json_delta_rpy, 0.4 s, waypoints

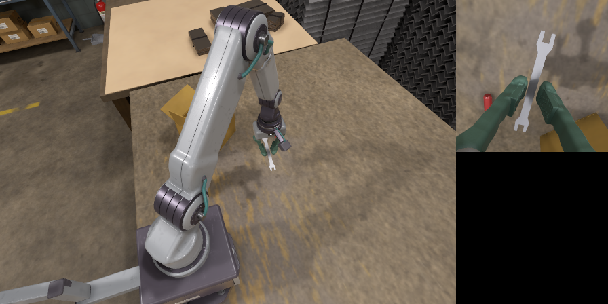R 238 -303 127, -2 -3 -100, 14 99 -3, 14. Camera -170 -101 741, 58 -10 -81, -28 -96 -9

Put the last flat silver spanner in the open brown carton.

{"arm": {"position": {"x": 71.9, "y": 41.3, "z": 78.3}, "rotation": {"roll": -7.4, "pitch": -4.4, "yaw": 33.4}, "grip": 0.09}}
